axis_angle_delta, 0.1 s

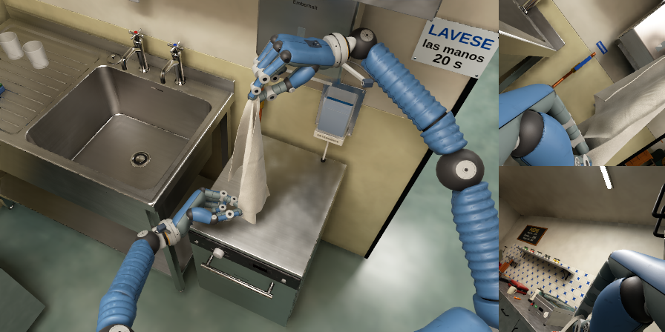R 750 122 609, -3 77 -64, 5 64 76, 0, tips 26 63 196, 31 86 198, 11 72 101, -19 69 90. L 705 197 144, -37 -92 -9, -93 37 0, 0, tips 27 -62 196, 31 -87 198, 11 -70 117, -18 -65 104. Camera 28 428 1335, 56 -23 -80, -35 -94 2

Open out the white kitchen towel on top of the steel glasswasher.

right position: 0.0 0.0 0.0; thumb: 0.3 1.6 -0.6; index: 0.3 -1.5 -0.6; middle: 0.0 0.0 0.0; ring: 0.0 0.0 0.0
left position: 0.1 0.1 0.0; rotation: 0.21 -0.17 0.96 0.1; thumb: 0.1 -1.4 -0.4; index: 0.2 1.2 -0.5; middle: 0.0 0.0 -0.5; ring: 0.0 0.0 -0.5
